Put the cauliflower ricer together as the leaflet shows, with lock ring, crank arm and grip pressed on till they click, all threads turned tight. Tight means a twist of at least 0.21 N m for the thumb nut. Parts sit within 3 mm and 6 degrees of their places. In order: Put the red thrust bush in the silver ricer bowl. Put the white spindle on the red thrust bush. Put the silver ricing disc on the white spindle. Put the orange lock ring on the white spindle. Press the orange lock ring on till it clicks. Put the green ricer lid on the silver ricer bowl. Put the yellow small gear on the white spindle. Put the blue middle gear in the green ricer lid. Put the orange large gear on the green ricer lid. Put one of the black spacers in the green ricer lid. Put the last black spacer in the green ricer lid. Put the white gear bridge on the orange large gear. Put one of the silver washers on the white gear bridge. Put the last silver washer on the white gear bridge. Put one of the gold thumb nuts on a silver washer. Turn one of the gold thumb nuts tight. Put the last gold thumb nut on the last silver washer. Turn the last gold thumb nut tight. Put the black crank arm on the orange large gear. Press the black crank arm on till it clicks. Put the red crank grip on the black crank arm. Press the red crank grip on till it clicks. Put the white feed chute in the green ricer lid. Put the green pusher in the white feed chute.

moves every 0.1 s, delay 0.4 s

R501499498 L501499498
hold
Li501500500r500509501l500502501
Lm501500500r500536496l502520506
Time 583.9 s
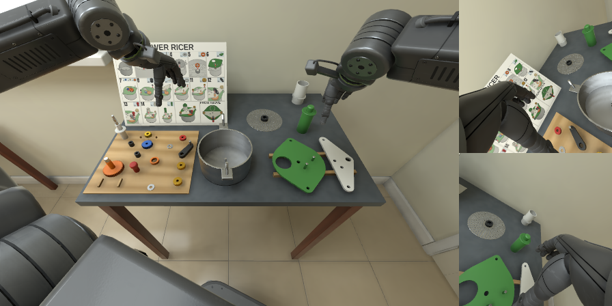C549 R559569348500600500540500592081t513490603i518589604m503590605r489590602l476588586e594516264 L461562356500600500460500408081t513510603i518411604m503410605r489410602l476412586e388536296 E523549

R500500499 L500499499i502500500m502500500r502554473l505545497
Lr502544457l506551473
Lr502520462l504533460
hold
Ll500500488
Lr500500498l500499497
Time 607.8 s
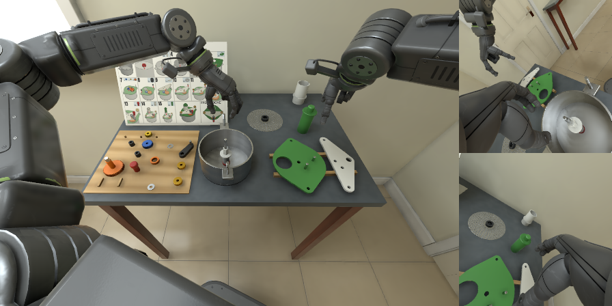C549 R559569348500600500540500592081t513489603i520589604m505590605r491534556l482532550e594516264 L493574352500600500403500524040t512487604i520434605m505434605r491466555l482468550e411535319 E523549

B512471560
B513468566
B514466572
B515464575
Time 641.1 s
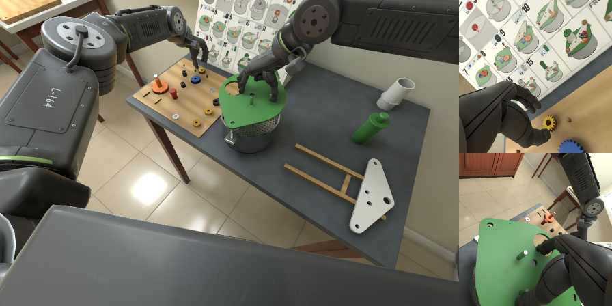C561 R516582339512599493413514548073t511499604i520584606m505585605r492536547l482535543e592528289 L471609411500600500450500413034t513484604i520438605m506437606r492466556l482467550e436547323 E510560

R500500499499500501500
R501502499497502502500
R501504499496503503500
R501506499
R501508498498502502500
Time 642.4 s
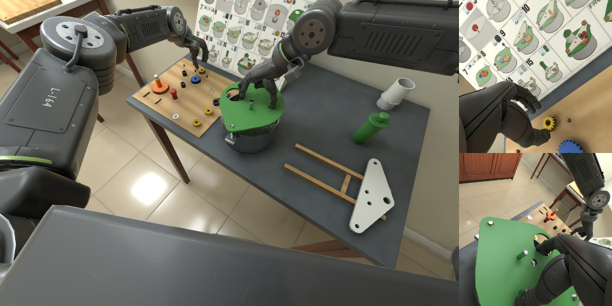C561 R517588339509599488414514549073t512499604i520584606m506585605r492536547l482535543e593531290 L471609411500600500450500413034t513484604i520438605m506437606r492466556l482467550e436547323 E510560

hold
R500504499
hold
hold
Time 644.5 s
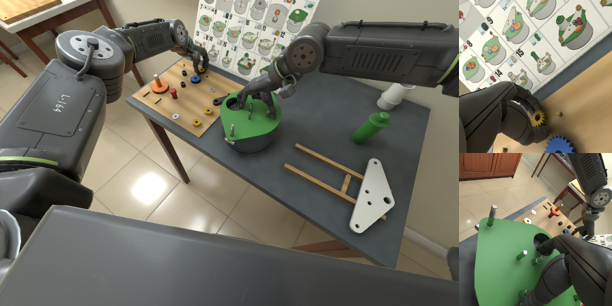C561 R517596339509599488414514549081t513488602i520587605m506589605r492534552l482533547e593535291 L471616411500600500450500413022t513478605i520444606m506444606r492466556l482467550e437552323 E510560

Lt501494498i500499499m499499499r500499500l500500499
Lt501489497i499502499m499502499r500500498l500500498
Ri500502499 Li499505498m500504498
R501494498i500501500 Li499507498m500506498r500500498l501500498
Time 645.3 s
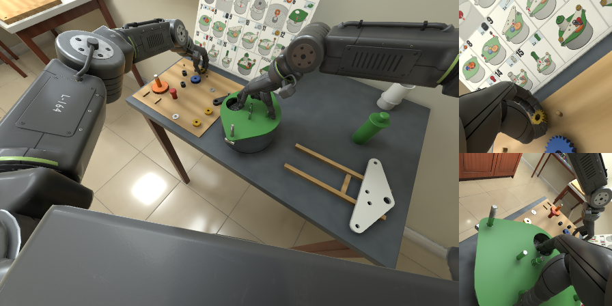C561 R517596339509599488414514549081t512489603i520588605m506589605r492534555l482533550e593535291 L471616411500600500450500413017t513474604i520445605m505444605r492466553l482467548e437552323 E510560

R543460469502501501500e540487461
R553469462502501501500e546492451 Lr500500498l500499498
R559480458502501502500e549502443
R561488456502501502500e548509437 L500495497
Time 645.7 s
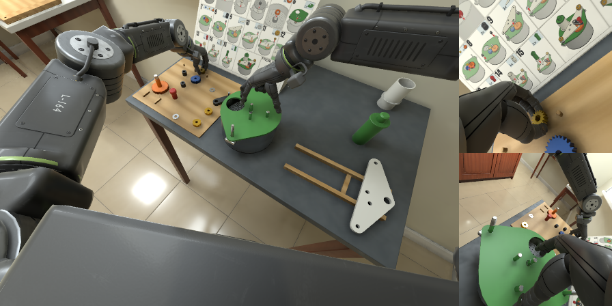C561 R519587337508599489414513550081t512489603i520589604m506589605r492534555l482533550e595532288 L471616411500600500450500413017t513475604i520445605m505445605r492467551l483467546e437552323 E510560

R562495455502501502500 L501486496501501500500m500505498r500499499l500499499
R562500455 L504473491501502500500
R562505455502501501500 L510460480501504500500
R561509455502501501500 L518452467500505500500
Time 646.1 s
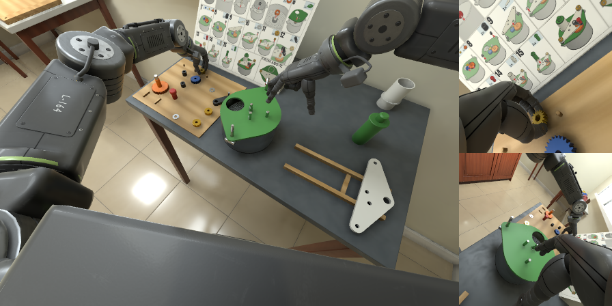C561 R535577326506599492415510551081t512489603i520590604m506589605r492534555l482533550e609529274 L471616411500600500450500413017t513475604i519445605m505445605r492467549l482466544e437552323 E510560

R561513455502501502500 L524451455500507500500i500505499r499499499l500499499e468454488
R560517455 L528454447499508500500e471458486
R560521456502501501500 L531457443499509500500
R558527458502501501500 L533461441499510500500
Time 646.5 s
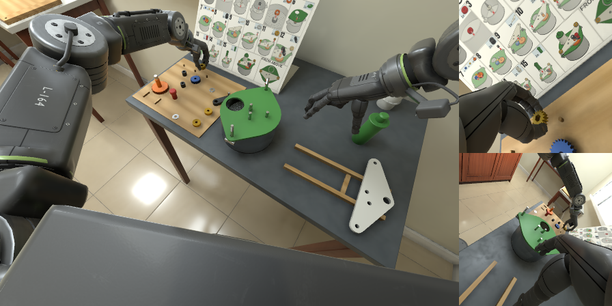C561 R555578312504600495415506552081t512489603i520590604m506589605r492534555l482533550e622535252 L472608408500600501448501414017t513475604i519445605m505445605r492466548l482466543e433546322 E510560

R556533460502501501500 L534464440499511500500e483474486
R551540463 L535466438499511500500
R543549468501501501500e487520454 L535469438500511500500
R532553475 L535471437500511500500
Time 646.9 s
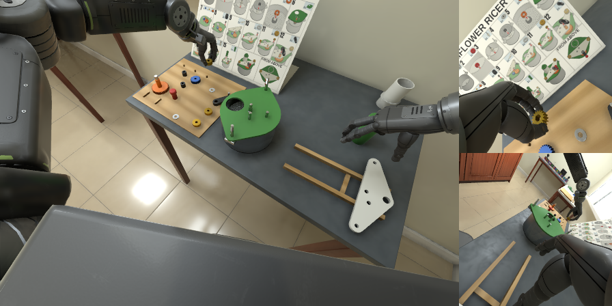C560 R574583299502600498416503554081t512489603i520590604m506589605r492534555l482533550e627545227 L481594393500600501441501419017t513475604i520446605m505445605r491465547l482465542e423531318 E510560

R519550484501500500500 L536474436499511500500
R509540491 L537478435499510500500
R503525496 L537483434499510500500e510477493
L535491437499509500500e514478494
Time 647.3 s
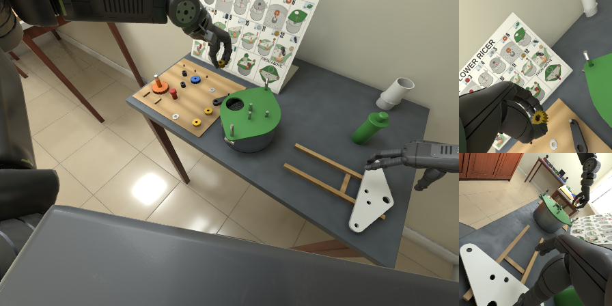C560 R590596288500600499416500554081t512489603i520590604m506589605r492534555l482533550e624552207 L493583374500600501432501427017t513475604i520446605m505445605r491465547l482465542e418522314 E510560

L531503443499508500500
L524515455499506500500
L515525471
L507527485
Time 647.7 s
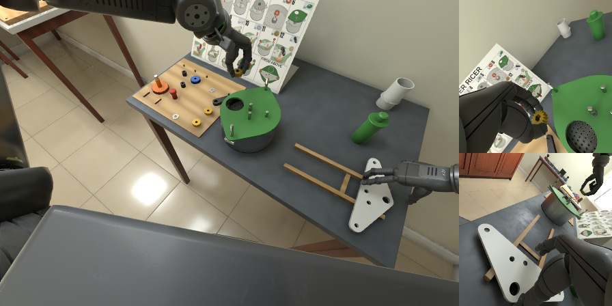C560 R593608286500600500416500554081t512489603i520590604m506589605r492534555l482533550e622554203 L504576354500600501425501434017t513475604i520446605m505445605r491465547l482465542e419515311 E510560

L502520494
L500511497
hold
hold
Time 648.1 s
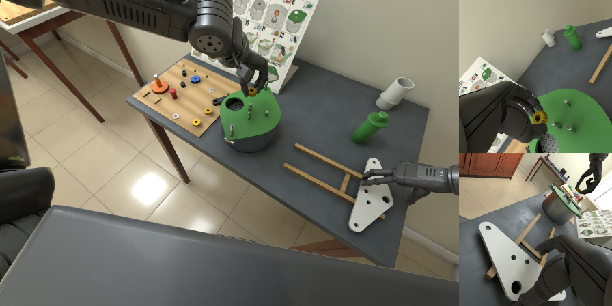C560 R593609286500600500416500554081t512489603i520590604m506589605r492534555l482533550e622554203 L512581341499600501421500439017t513475604i520446605m505445605r491465547l482465542e423511311 E510560

hold
hold
hold
hold
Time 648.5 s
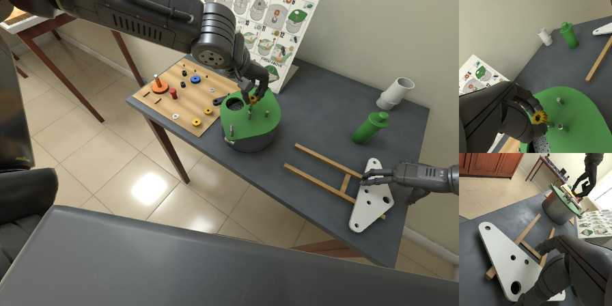C560 R593609286500600500416500554081t512489603i520590604m506589605r492534555l482533550e622554203 L512585340500600500421500439017t513475604i520446605m505445605r491465547l482465542e425513312 E510560

R498499500 L498500501
R497499500 L497500501
Lt501490497r500499499
R498499500
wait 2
L499502499501502498500
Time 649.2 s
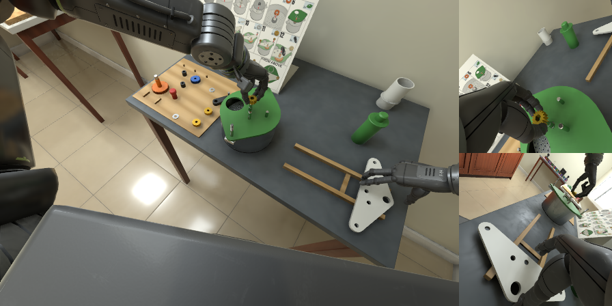C560 R593609286500600500416500554081t512489603i520590604m506589605r492534555l482533550e622554203 L512585340500600500420500439017t513475604i520446605m505445605r491465547l482465542e425513313 E510560

L499504498501503497500
L499507498
L499510498501502498500
L499513499e503506504
L500515499
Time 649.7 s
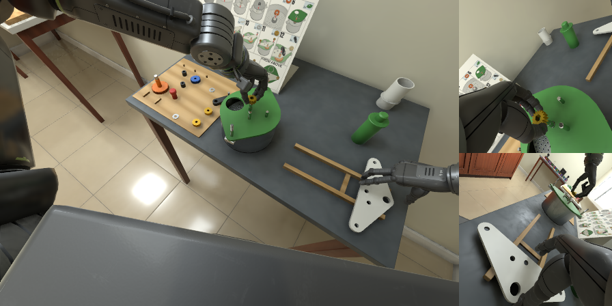C560 R593609286500600500416500554081t512489603i520590604m506589605r492534555l482533550e622554203 L512585340500600500420500440017t513475604i520446605m505445605r491464547l482465542e424513313 E510560

L500516499
L499516499
hold
L498506499
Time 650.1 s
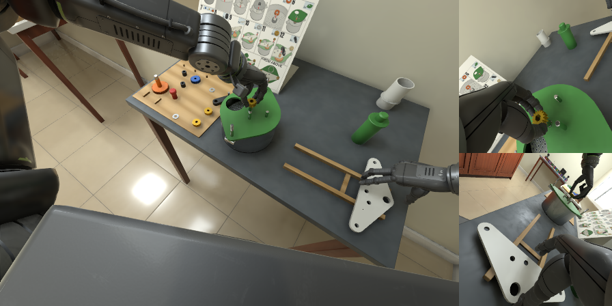C560 R593609286500600500416500554081t512489603i520590604m506589605r492534555l482533550e622554203 L512588340502600501419503442017t513475604i520446605m505445605r491464547l482465542e424516313 E510560

L499502499
hold
hold
hold
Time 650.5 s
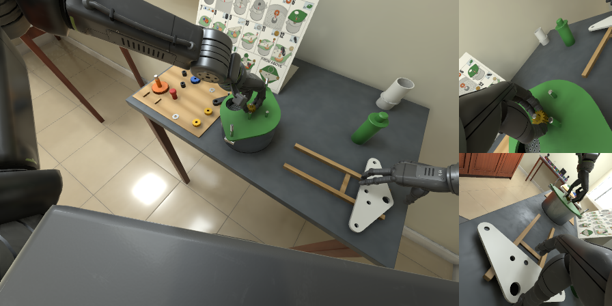C560 R593609286500600500416500554081t512489603i520590604m506589605r492534555l482533550e622554203 L512593340502600502419503442017t513475604i520446605m505445605r491464547l482465542e424518315 E510560

Lt501495498i499502499m500502499
L499498499t500499500i500501500m500501500
Lt500501500i500499500m500499500
Lt500501500i500498500m500498500
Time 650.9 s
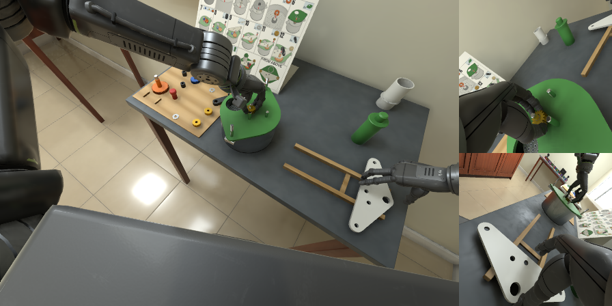C560 R593609286500600500416500554081t512489603i520590604m506589605r492534555l482533550e622554203 L512594340503600502419503442017t513475604i520446605m505445605r491464547l482465542e425519315 E510560

Lt500502500i500497500m500497500
L498498500t500503500i500497500m500497500
L498488500500499500500t500508500i500493500m500493500r500501503l500501503
L496477503t500508500i500493500
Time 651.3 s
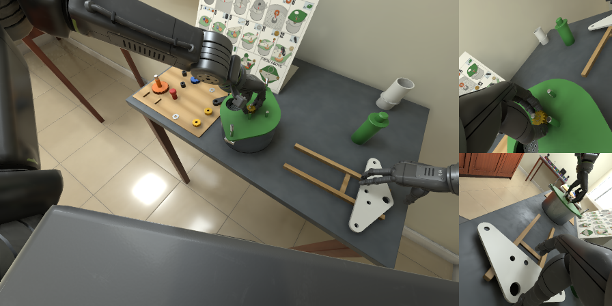C560 R593609286500600500416500554081t512489603i520590604m506589605r492534555l482533550e622554203 L512594340502600502419503442019t513476604i520444605m505444605r491464547l482465542e425519315 E510560

L487469514500497500500r500502506l501502505
L475469528500495500500t500502500i500499500r500501503l500501502e483487487
L464476542500493500500t500505500i500496500m500495500l501502503
L457485551500491500500i500496500r500500502
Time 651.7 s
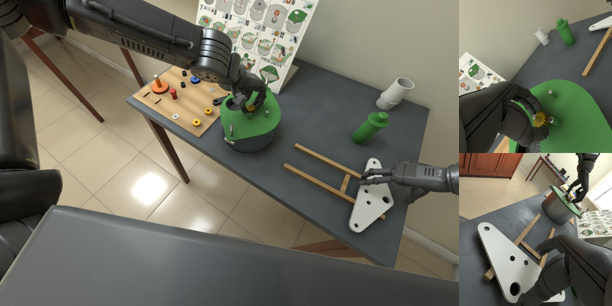C560 R593609286500600500416500554081t512489603i520590604m506589605r492534555l482533550e622554203 L512592340502600502419503442030t513481604i520439605m505439605r491465548l482465544e424518315 E510560

L453494556499490500500r500501502l501501502
L452501558499489501500r500500502e480524501
L451507558500488501500r500500502
L452512558500488501500l500499501
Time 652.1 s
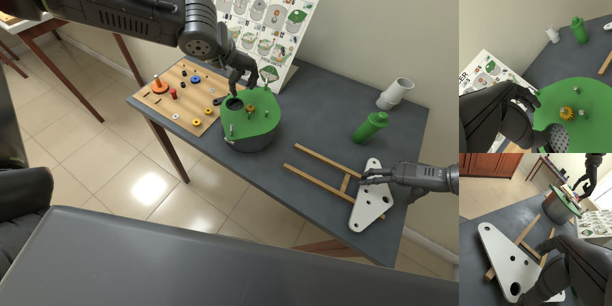C560 R593609286500600500416500554081t512489603i520590604m506589605r492534555l482533550e622554203 L505583350502600502422503437040t512487604i520434605m505434605r492466552l482467548e419514311 E510560

L452516557500488501500
L452520556500488501500
L453525555500488501500
L455530553500489501500
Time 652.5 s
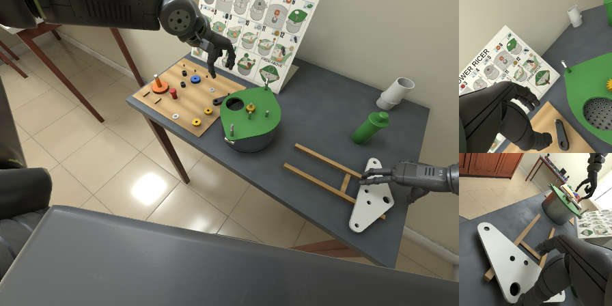C560 R593609286500600500416500554081t512489603i520590604m506589605r492534555l482533550e622554203 L490583368502600501430502428045t512489604i520432605m505431605r492466555l482468549e413520311 E510560

L460538548501490501500e513530513
L466545540501491501500e515532513
L478546527e515529511
L488541514
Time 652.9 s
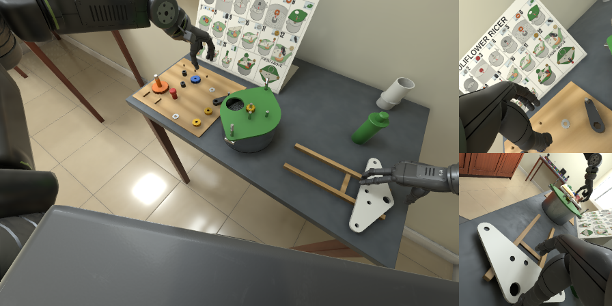C560 R593609286500600500416500554081t512489603i520590604m506589605r492534555l482533550e622554203 L476590386501600500440500420045t512489604i520432605m505431605r492466555l482467550e412529313 E510560

L495528505501498500500
hold
L499506499
hold
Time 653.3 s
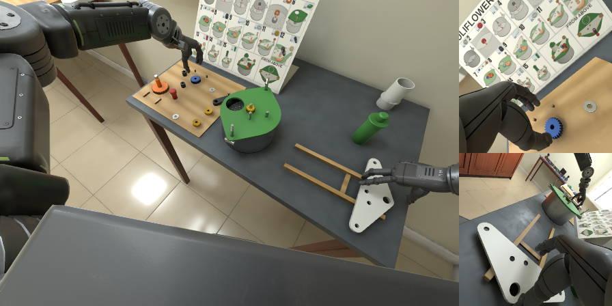C560 R593609286500600500416500554081t512489603i520590604m506589605r492534555l482533550e622554203 L466603399500600499447500415045t512489604i520432605m505431605r492466555l482467550e416539317 E510560

hold
L500500499
hold
hold
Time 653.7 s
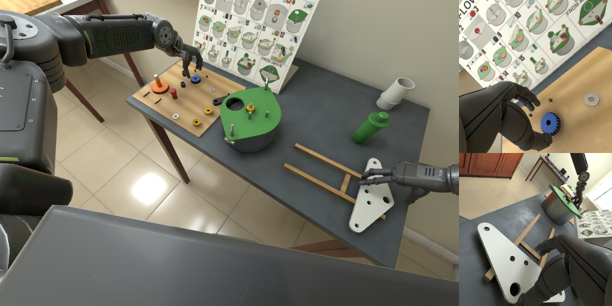C560 R593609286500600500416500554081t512489603i520590604m506589605r492534555l482533550e622554203 L465609400501600500448500415045t512489604i520432605m505431605r492466555l482467550e417542318 E510560

L500499499
L501499498
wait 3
L499499499
hold
